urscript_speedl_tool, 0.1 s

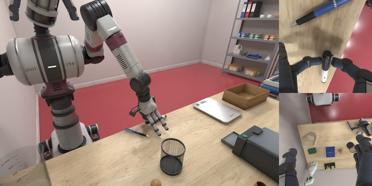R -264 -9 485, 0 100 0, 85 0 52, 126, tips 0 -75 145, 23 74 147, 0 74 147, -23 74 147. L 51 477 622, 21 98 7, -58 7 81, 16, tips 0 20 129, 23 -91 139, 0 -13 130, -23 -93 137. Camera 495, 0 45 90, 100 1 0

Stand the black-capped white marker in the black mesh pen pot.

speedl(in_tool([0.000, 0.000, 0.000, 0.00, 0.00, 0.00]), a=5) # right
rq_move(0) # right
set_thumb([0.000, 0.000, 0.000]) # right
set_index([0.000, 0.000, 0.000]) # right
set_middle([0.000, 0.000, 0.000]) # right
set_ring([0.000, 0.000, 0.000]) # right
speedl(in_tool([-0.012, -0.005, -0.054, 0.00, 0.00, 0.00]), a=5) # left
rq_move(253) # left
set_thumb([0.000, 0.000, 0.000]) # left
set_index([0.000, 0.000, 0.000]) # left
set_middle([0.000, 0.000, 0.000]) # left
set_ring([0.000, 0.000, 0.000]) # left
